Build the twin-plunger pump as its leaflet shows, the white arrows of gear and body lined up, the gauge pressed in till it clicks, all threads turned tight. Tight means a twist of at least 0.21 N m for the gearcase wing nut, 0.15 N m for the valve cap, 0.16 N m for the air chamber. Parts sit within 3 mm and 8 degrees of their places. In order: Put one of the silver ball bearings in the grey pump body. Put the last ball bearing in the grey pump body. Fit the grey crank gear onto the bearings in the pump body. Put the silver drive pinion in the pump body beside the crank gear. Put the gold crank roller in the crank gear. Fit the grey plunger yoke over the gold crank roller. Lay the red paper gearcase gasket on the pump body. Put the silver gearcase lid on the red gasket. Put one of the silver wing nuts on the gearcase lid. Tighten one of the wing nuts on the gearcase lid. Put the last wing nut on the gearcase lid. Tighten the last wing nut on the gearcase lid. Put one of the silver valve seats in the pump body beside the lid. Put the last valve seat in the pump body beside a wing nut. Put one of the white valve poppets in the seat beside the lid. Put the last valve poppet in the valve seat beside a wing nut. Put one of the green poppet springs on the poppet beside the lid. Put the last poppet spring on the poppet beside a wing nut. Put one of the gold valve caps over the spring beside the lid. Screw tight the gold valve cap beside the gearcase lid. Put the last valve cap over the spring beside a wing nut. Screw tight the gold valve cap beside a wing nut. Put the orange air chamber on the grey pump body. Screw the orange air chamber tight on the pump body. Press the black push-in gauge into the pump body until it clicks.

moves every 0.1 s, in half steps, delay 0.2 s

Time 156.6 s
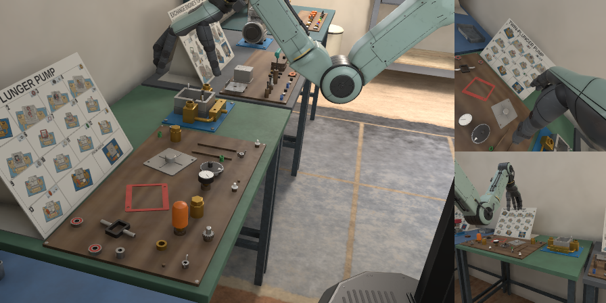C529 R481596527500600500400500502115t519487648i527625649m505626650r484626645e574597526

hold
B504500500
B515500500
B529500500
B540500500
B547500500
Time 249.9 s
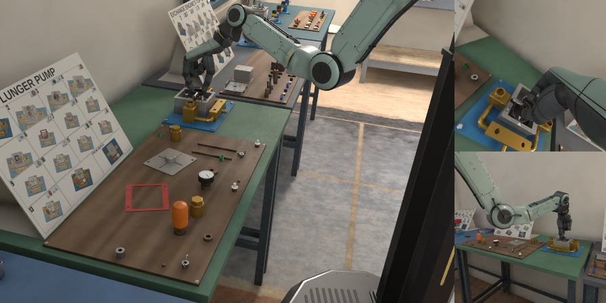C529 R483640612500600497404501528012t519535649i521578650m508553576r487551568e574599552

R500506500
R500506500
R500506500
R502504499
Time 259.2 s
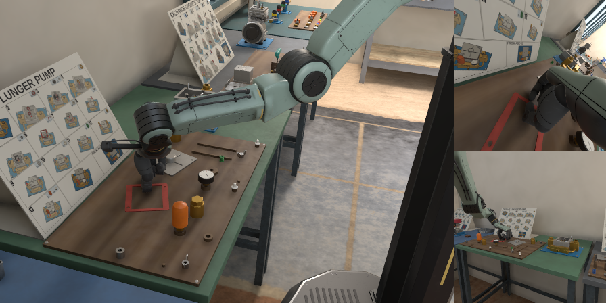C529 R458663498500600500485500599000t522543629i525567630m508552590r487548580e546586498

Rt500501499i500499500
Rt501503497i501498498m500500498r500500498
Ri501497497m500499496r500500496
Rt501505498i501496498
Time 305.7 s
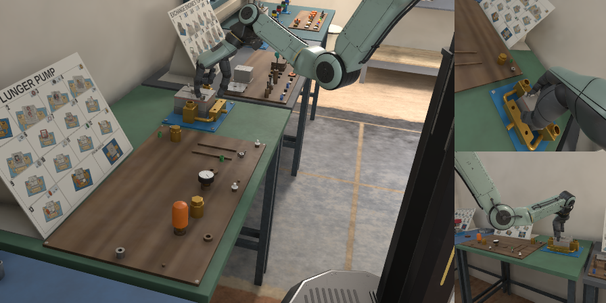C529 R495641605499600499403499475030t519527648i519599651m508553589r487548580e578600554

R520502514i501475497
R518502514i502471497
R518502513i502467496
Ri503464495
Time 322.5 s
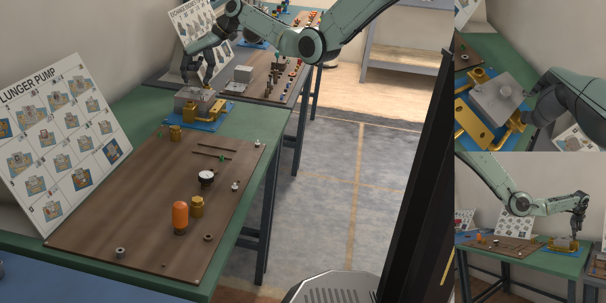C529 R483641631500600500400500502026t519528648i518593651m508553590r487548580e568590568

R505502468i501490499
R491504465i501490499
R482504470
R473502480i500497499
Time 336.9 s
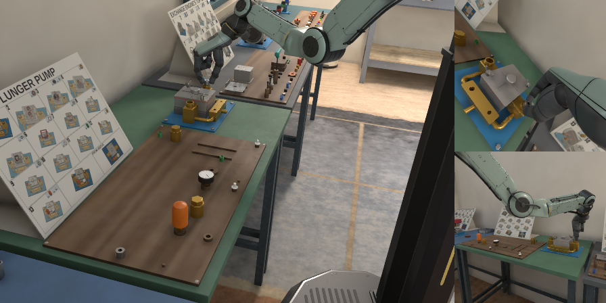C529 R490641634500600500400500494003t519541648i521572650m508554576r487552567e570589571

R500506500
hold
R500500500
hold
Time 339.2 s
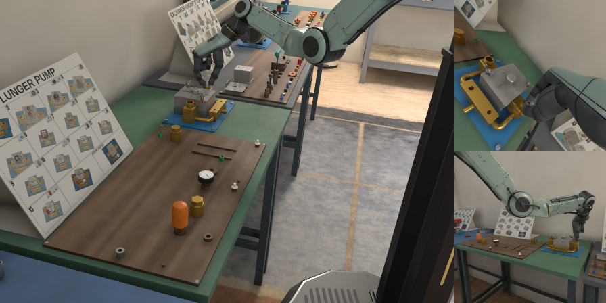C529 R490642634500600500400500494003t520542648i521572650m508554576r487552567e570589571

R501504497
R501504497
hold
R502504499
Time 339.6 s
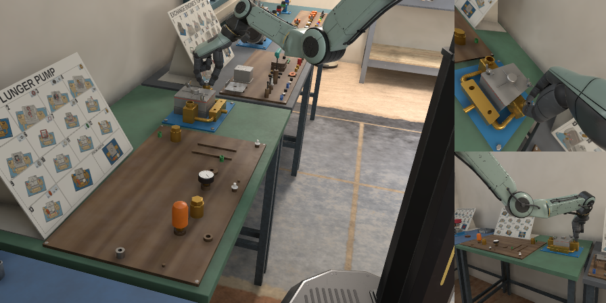C529 R490643634500600500400500494003t520542648i521572650m508554576r487552567e570589571

hold
hold
R500500500500500500500
hold
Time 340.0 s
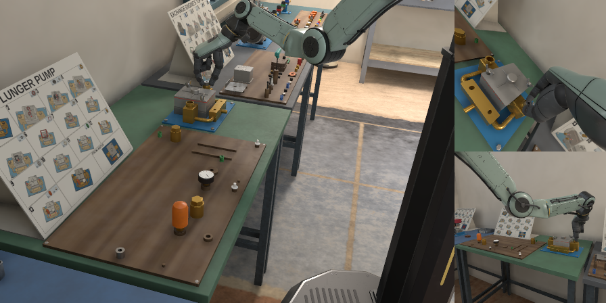C529 R490643634500600500400500494003t520542648i521572650m508554576r487552567e570589571

hold
hold
R500500500
hold
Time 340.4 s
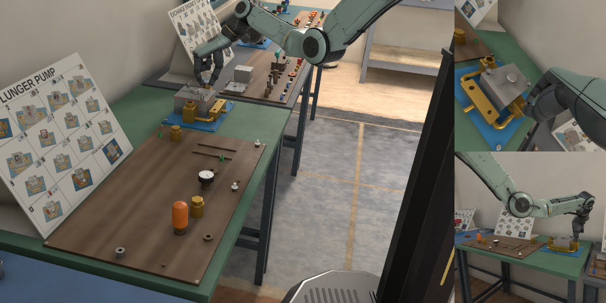C529 R490643634499600500400499494003t520542648i521572650m508554576r487552567e570589571

hold
hold
Rt502509497i502491497
Rt501504499i501496499
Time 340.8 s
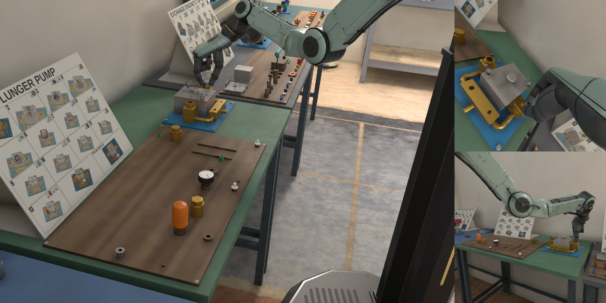C529 R490643634500600500400500494003t520542648i521572650m508554576r487552567e570589571

Rt500499500i499500500
Ri499501500
Rt500499500
Ri500501500
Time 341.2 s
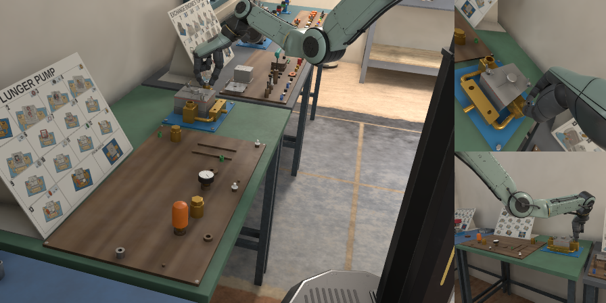C529 R490643634500600500400500494005t520540649i521573650m508554576r487552567e570589571

Rt500498500i500502500
Rt500495500i499505500
hold
Rm500499502r500499502
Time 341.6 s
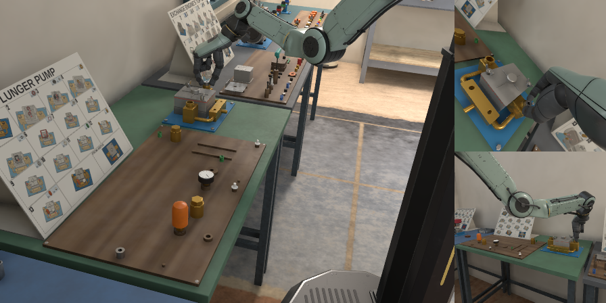C529 R490643634500600500400500494007t520539649i521575650m508554576r487552567e570589571

Rt500498500i500501500m500501505r500498506
Ri500499500m500500506
Ri500499500m500497507r500499506
Rm499498507r500499506
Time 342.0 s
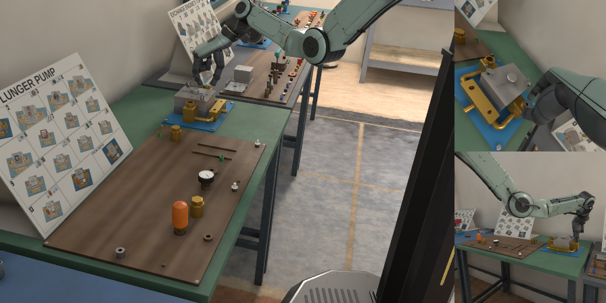C529 R490643634500600500400500494013t519534649i520579650m508554579r487550571e570589571

Rm499499506r500499506
Rm500501504r500499504
R499490498m500500503r500499502
R501476497m500500502
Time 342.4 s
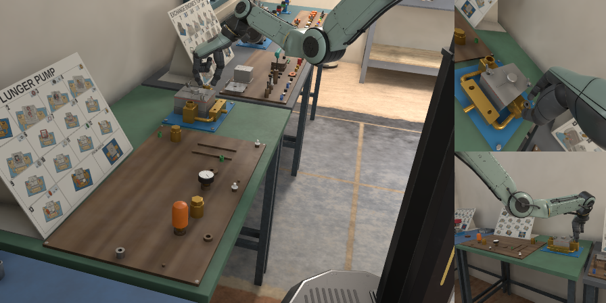C529 R490643634500600500400500494012t519534649i520579650m508552587r487549578e570589571

R499462485
R494454468
R490460440
R485476416
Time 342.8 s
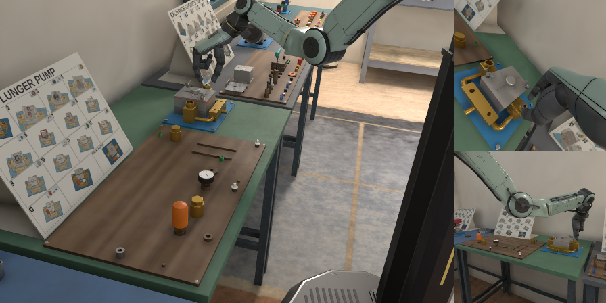C529 R490637632499600500400499494012t519534649i520579650m508552589r487548579e571590569

R483492397
R480502386
R479508382
R479510382
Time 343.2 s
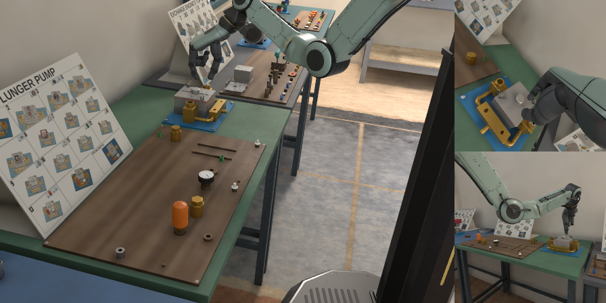C529 R486632612499600501400499494012t519534649i520579650m508552589r487548579e573598556

R479510382
R481510381
R480510384
R480510384
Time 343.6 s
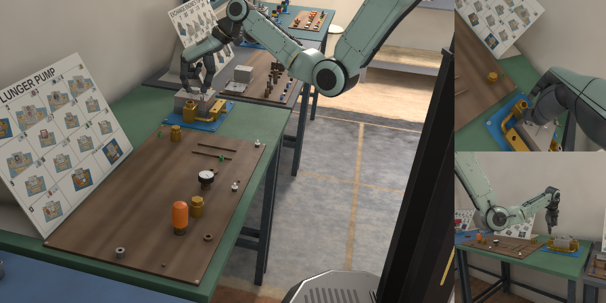C529 R482634589500600501400500494012t519534649i520579650m508552589r487548579e576602545

R481510381
R482510383
R480508384
R480508384
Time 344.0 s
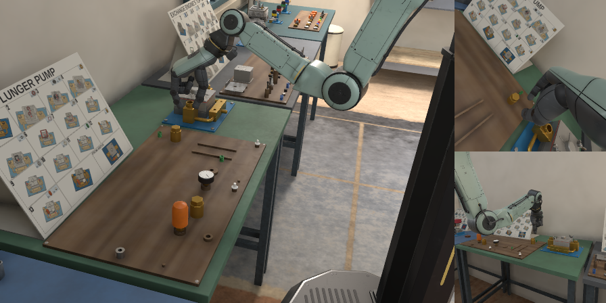C529 R478636563500600501400500494012t519534649i520579650m508552589r487548579e581606533

R479510382
R481510381
R482508383
R480508384
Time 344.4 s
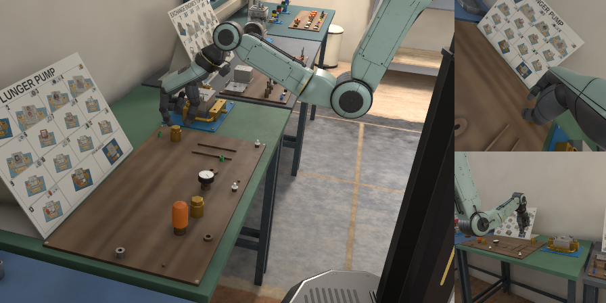C529 R473638534500600501400500494012t519534649i520579650m508552589r487548579e583607524

R480508384497498499500
R480510384
R480510384498500501500
R479508382
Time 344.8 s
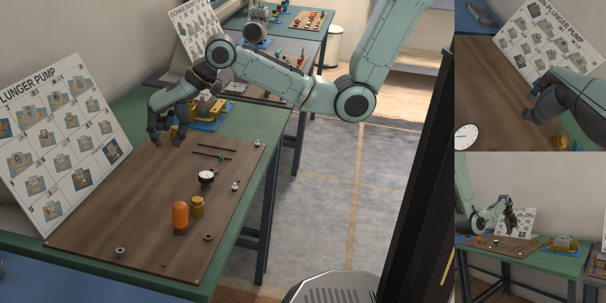C529 R468640508501600500400501493012t519534649i520579650m508552589r487548579e580606518

R482508383
R482508383
R480508384
R480508384
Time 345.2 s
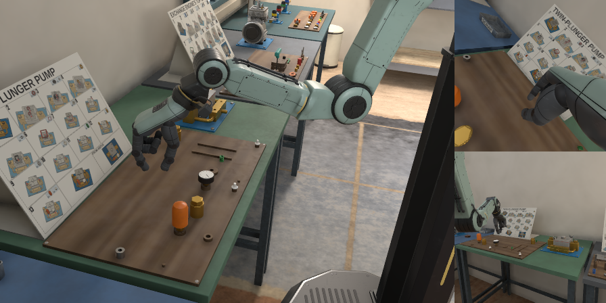C529 R464642482501600500400501494012t519534649i520579650m508552589r487548579e573604510

R480508384
R480508386
R483510391
R484514401
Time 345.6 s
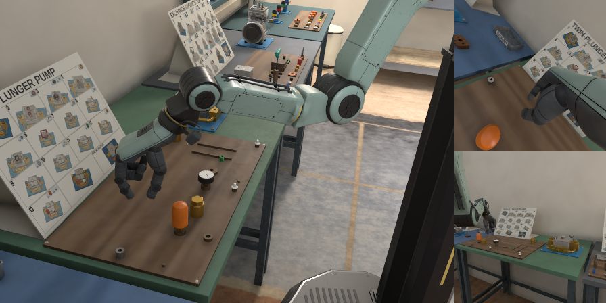C529 R459644457501600500400501494012t519534649i520579650m508552589r487548579e564598499

R487516419
R489520438
R492524460
R496526482
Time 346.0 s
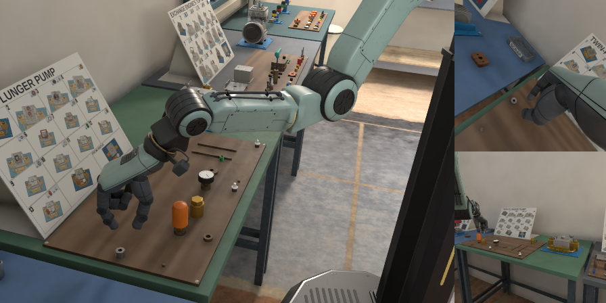C529 R456648436501600500400501494012t519534649i520579650m508552589r487548579e557591488

R499520496
hold
hold
hold
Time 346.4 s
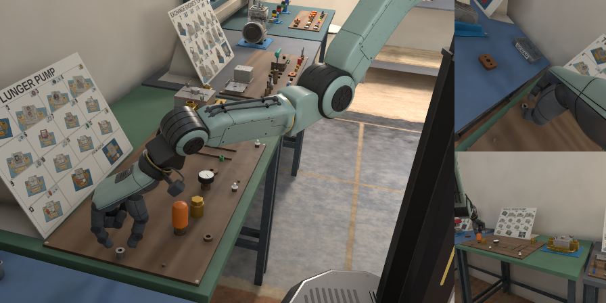C529 R455652432500600500400500494012t519534649i520579650m508552589r487548579e556590486

hold
R499508503
R497514503
R498518501
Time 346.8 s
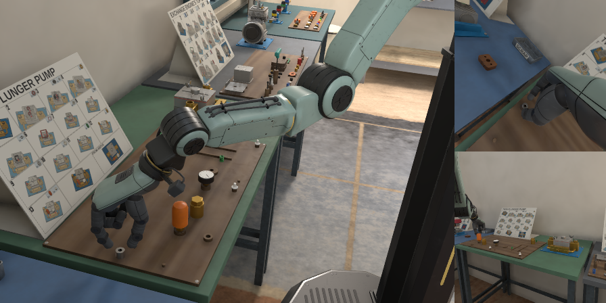C529 R455652432500600500400500494012t519534649i520579650m508552589r487548579e556590487

R500518500
R500516500
R500510500
hold
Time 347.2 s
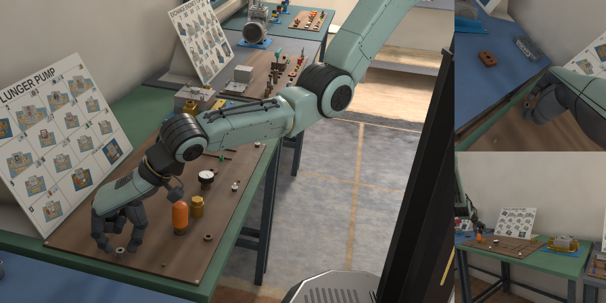C529 R455656433500600500400500494012t519534649i520579650m508552589r487548579e556590487

hold
hold
Rt500503500i500497500
Rt500505500i500495500
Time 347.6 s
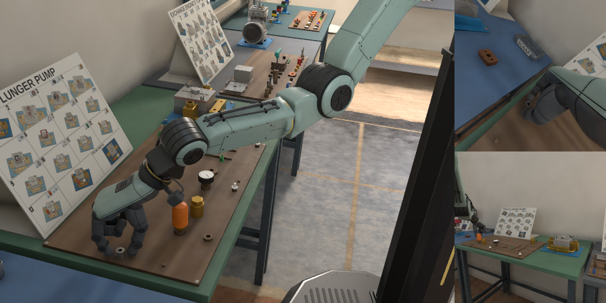C529 R455657433500600500400500494012t519534649i520578650m508552589r487548579e556590486

hold
Rt500504500i501495500
Rt500504500i501495500
Rt500499500i500499500
Rt500504498i500496498m500500499r500500499
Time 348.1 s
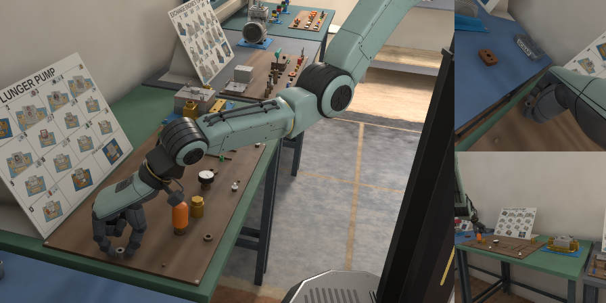C529 R455657433500600500400500494006t520538649i521574650m508552589r487548579e556590486

Rt501508497i501492497m500500496r500500497
Rt501512497i502490497r500500496
Rm500500496
Rm500500496r500500497
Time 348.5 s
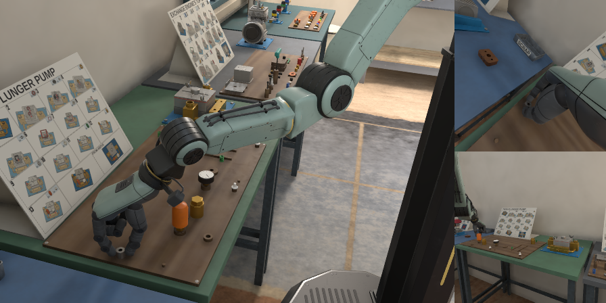C529 R455657433500600500400500494004t520539648i521572650m508552587r487548577e556590486

Ri501490497m500500496r500500497
R498498501t501509497m500500496r500500497
R498492501m500500496r500501497
R500486500m500500496r500501497
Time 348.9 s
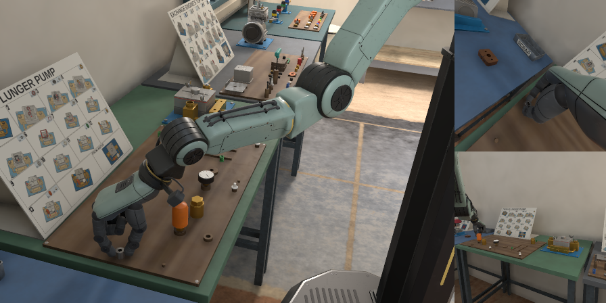C529 R455657433500600500400500494003t520540648i521572650m508552582r487548573e556590486

R502480499
R502482499m500501497r500501497
hold
hold
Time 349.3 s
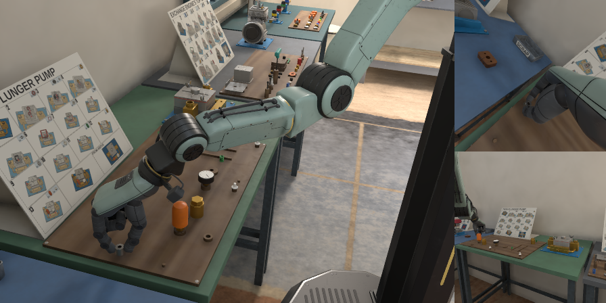C529 R455654432500600500400500494003t520540648i521572650m508552578r487549570e556590487

Rm500501499r500502499
hold
R500492504
R502480510
R504474526
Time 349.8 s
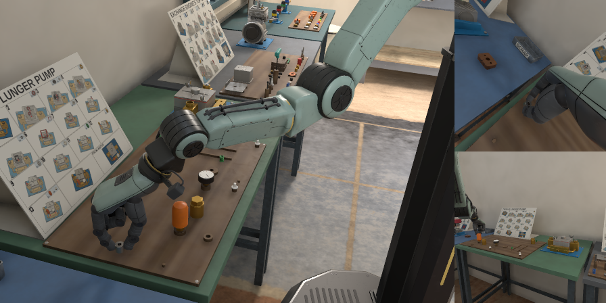C529 R455653433500600500400500494004t520540648i521572650m508554576r487552568e556590487

R507476547
R510478567
R513482585
R514486599
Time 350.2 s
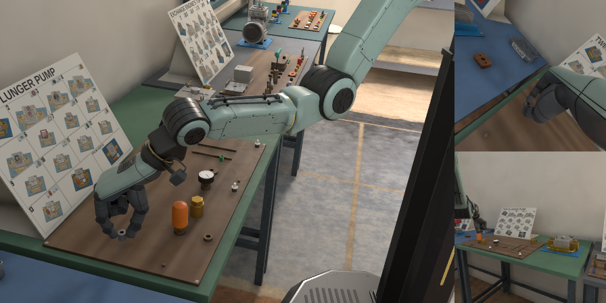C529 R456648440500600500400500494004t520540648i521572650m508554576r487552568e560594493

R515490608
R515490614
R516490616
R516490616
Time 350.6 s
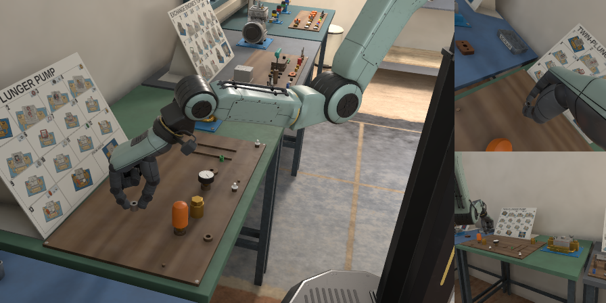C529 R459645462500600499400500493004t520540648i521572650m508554576r487552568e568601505

R516490616
R516490616
R516490616
R516490616
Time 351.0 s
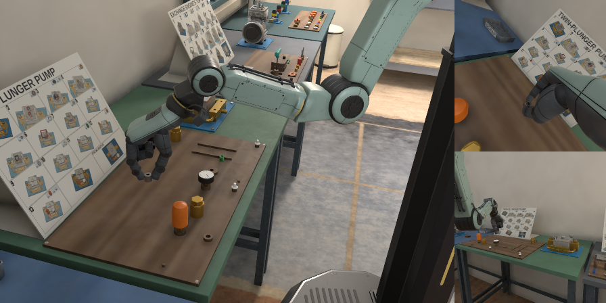C529 R463643488500600499400500493004t520540648i521572650m508554576r487552568e575605514

R516490616
R515490614
R518490615
R516490616
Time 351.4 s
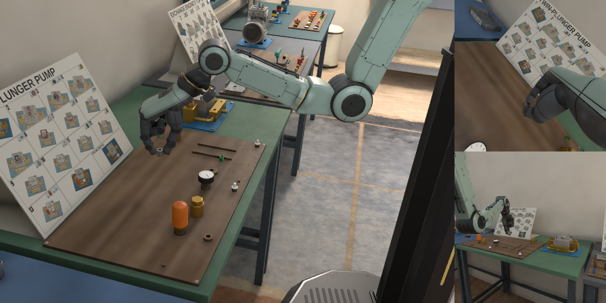C529 R467640513500600499400500493004t520540648i521572650m508554576r487552568e580606521

R515490614
R515490614
R515488614
R516488616
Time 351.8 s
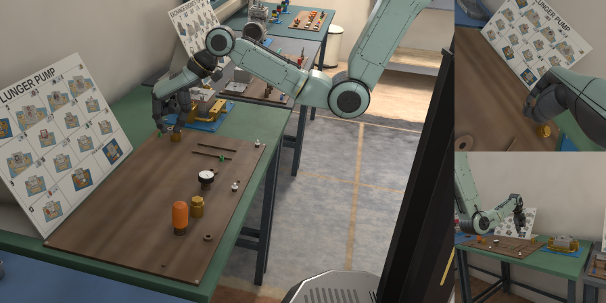C529 R470638539500600499400500493004t520540648i521572650m508554576r487552568e580606528

R516490616
R517490613
R516490611
R515492608
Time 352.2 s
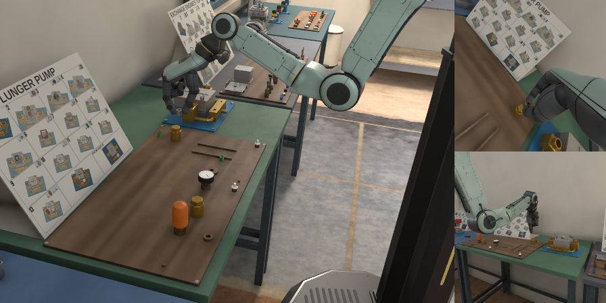C529 R474636564500600499400500493004t520540648i521572650m508554576r487552568e577604536

R514498599
R512506583
R509514563
R505520541
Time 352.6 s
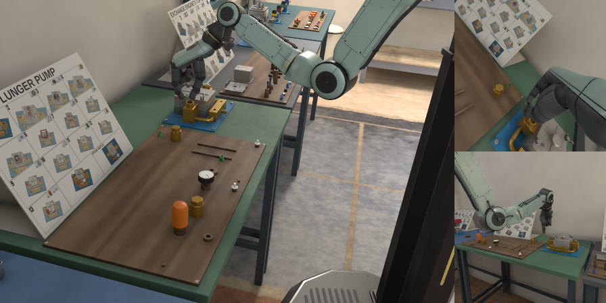C529 R477635585500600499400500493004t520540648i521572650m508554576r487552568e574602544

R503526518
R501522504
hold
hold
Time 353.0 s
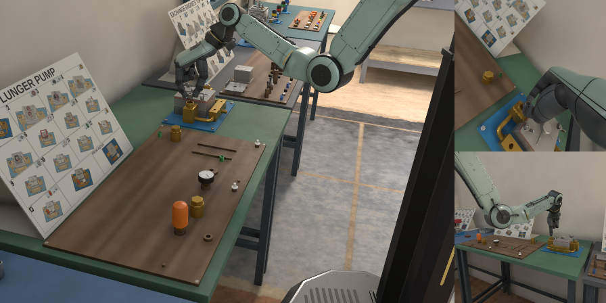C529 R478640594500600499400500493004t520540648i521572650m508554576r487552568e573600548

hold
hold
R499500498
R499502498
R499504498
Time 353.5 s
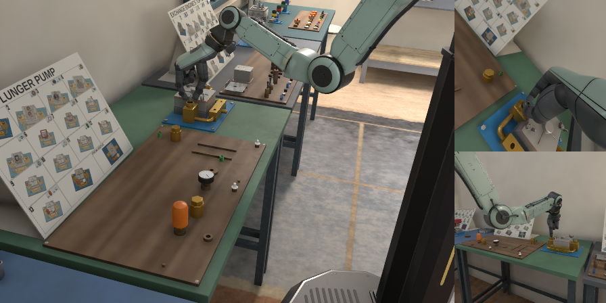C529 R478640594500600500400500494004t520540648i521572650m508554576r487552568e573600548

R500504500
R500504500
R500504500
R500506500
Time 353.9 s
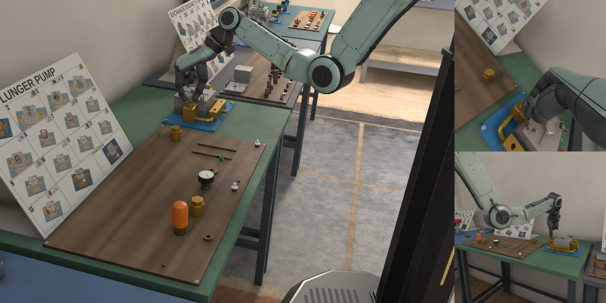C529 R478641594500600500400500494004t520540648i521572650m508554576r487552568e573600548

R500506500
R500504500
R500504500
R502504499
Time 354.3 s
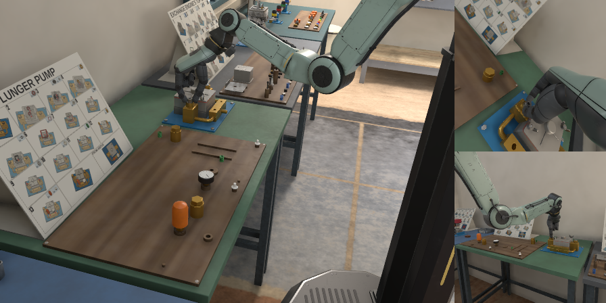C529 R478642594500600500400500494004t520540648i521572650m508554576r487552568e573600548

hold
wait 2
Rt501504499i501495498
Rt500499500i500499500
Ri500501500
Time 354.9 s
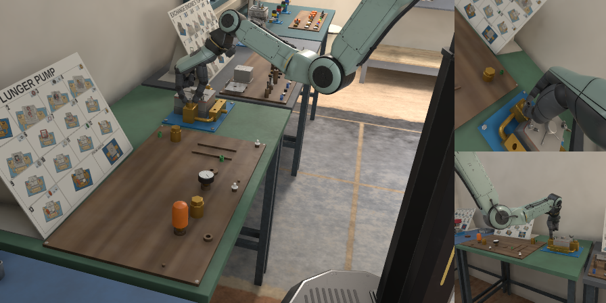C529 R478643594500600500400500494004t520540648i521572650m508554576r487552568e574600548

hold
Rt500499500i500501500
Ri500501500
Rt500496500i499504500
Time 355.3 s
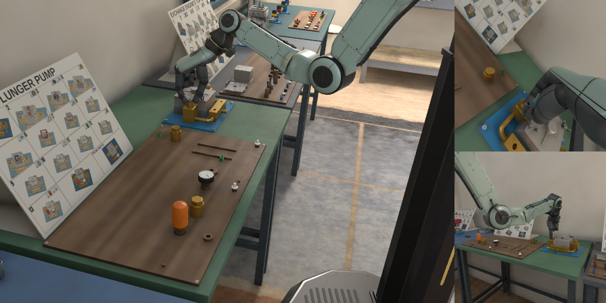C529 R478643594500600500400500494006t520539648i521574650m508554576r487552568e574601548

Rt500497500
Rt500498500i499504500
Ri500501500m500500502r500499502
Rt500499500m500498505r500498506
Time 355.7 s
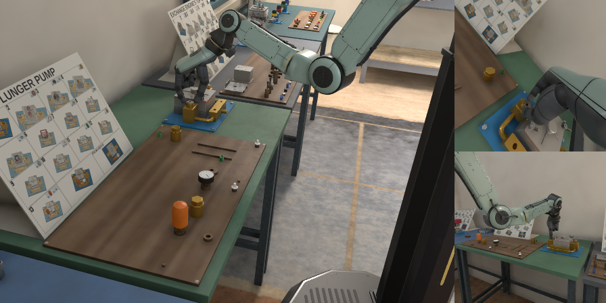C529 R478643594500600500400500494011t520536648i521577650m508554576r487552568e574601548

Rm500498509r500499506
Rm500499505r500499507
Rt500499501m500500503r500499506
Rm500500503r500498505
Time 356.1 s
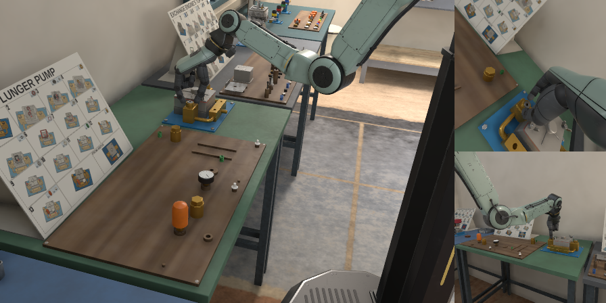C529 R478643594500600500400500494011t519535648i521579650m508552582r487550573e574601548

R500492500r500499503
R502476499
R515470488500498500500m500500503
R538476471500494500500
